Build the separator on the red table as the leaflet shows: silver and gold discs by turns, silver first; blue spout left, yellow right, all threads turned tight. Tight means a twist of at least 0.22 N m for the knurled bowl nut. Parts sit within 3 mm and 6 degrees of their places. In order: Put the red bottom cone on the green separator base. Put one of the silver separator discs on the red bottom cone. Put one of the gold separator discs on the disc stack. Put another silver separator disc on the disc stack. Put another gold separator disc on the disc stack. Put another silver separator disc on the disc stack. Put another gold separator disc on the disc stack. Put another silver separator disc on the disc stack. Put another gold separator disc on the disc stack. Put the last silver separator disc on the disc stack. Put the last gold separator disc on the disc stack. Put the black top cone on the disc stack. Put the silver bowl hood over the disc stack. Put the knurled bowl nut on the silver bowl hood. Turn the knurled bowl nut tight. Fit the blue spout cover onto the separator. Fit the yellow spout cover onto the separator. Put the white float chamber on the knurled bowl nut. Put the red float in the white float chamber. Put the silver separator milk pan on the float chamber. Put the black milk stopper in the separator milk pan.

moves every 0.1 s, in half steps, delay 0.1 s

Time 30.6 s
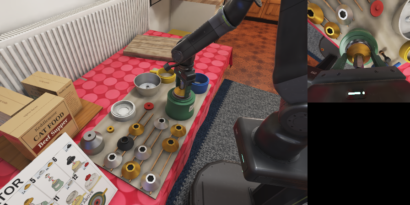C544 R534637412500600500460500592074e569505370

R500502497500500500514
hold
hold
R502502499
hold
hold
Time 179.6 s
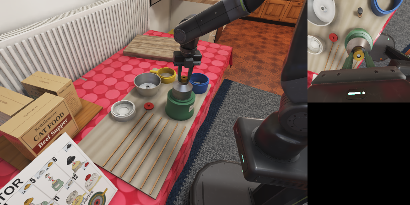C544 R534619412500600500600500505033e581498363

R502502499500508500500
R502502499500504500500
hold
hold
hold
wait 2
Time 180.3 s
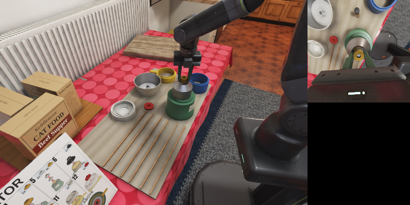C544 R534619412500600500600500497033e581498363

hold
R502504499500534500500
R502504499500566500500
R502502499500576500500
R502502499500570500500
R502502499500558500500
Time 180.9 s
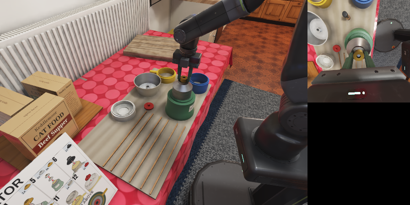C544 R534619412500600500589500455034e581498363

R502502499500546500500
R502502499500534500500
R502500499500524500500
R502500499500514500500
hold
